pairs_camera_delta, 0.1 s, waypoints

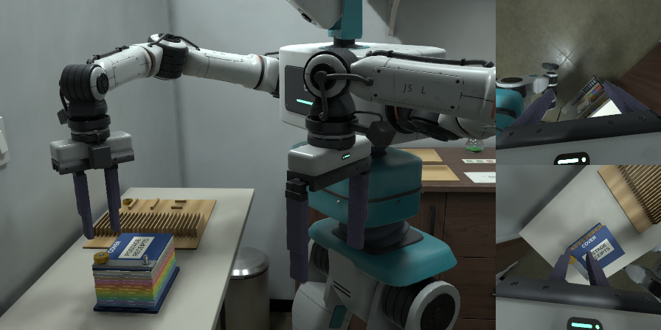R -261 113 922, 3 96 29, 81 -19 55, 38. L 116 129 739, 3 96 29, -71 23 -67, 122. Base. Camera 505, -3 -96 -29

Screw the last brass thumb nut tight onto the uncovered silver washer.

R: position x=-9 y=-28 z=+55 rotation rx=-0.2 ry=-6.4 rz=-1.9 grip=+3 | L: position x=+0 y=+0 z=+1 rotation rx=-0.1 ry=+0.5 rz=+0.2 | base forward=+0 left=+0 turn_left=+0.0
